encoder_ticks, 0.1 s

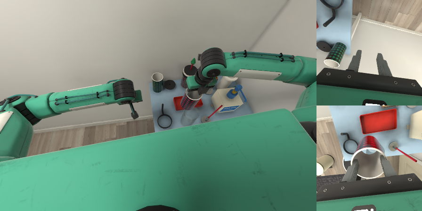R joints 67 62 -78 138 71 -91 75, 400 -242 312, 9 0 -100, 0 -100 0, 54. L joints 60 30 -86 124 42 -95 90, 459 61 235, 34 0 -94, 0 100 0, 38. Torso joints 830. Base. Camera 118 -13 801, 45 -9 -89, -19 -98 0
2805,2750,1161,3619,2853,1011,2899,54,2730,2387,1066,3456,2526,965,3075,38,830,0,0,2048

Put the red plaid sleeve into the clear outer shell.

2780,2804,1152,3679,2830,1027,2910,58,2730,2387,1066,3454,2526,966,3074,38,830,0,0,2048
